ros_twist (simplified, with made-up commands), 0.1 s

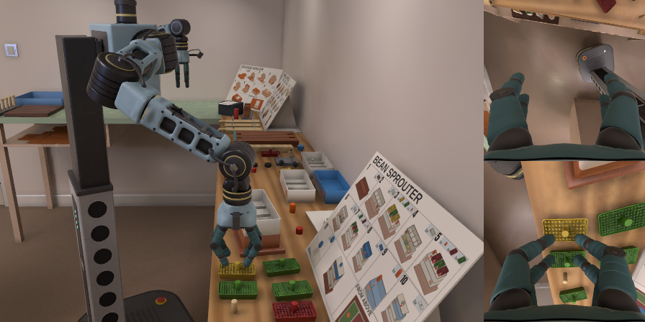R 90 -641 60, 0 1 -100, 86 -51 -1, 28, tips 19 -21 132, 19 23 131, -19 23 131, -19 -23 131. L 342 308 302, 0 0 -100, -34 -94 0, 112, tips 19 66 131, 19 -66 131, -19 -66 131, -19 66 131. Base. Camera -278 -1313 543, 46 82 -32, 87 -49 1

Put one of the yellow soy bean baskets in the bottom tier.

right_twist: {linear: {x: 0.000, y: 0.000, z: 0.000}, angular: {x: 0.00, y: 0.00, z: 0.00}}
right_gripper: {position: 0.022}
right_thumb: {thumb_x: 0.000, thumb_y: 0.006, thumb_z: -0.010}
right_index: {index_x: 0.000, index_y: -0.006, index_z: -0.010}
right_middle: {middle_x: 0.000, middle_y: -0.006, middle_z: -0.010}
right_ring: {ring_x: 0.000, ring_y: 0.006, ring_z: -0.010}
left_twist: {linear: {x: 0.000, y: 0.000, z: 0.000}, angular: {x: 0.00, y: 0.00, z: 0.00}}
left_gripper: {position: 0.112}
left_thumb: {thumb_x: 0.000, thumb_y: 0.000, thumb_z: 0.000}
left_index: {index_x: 0.000, index_y: 0.000, index_z: 0.000}
left_middle: {middle_x: 0.000, middle_y: 0.000, middle_z: 0.000}
left_ring: {ring_x: 0.000, ring_y: 0.000, ring_z: 0.000}
cmd_vel: {linear: {x: 0.000, y: 0.000}, angular: {z: 0.00}}
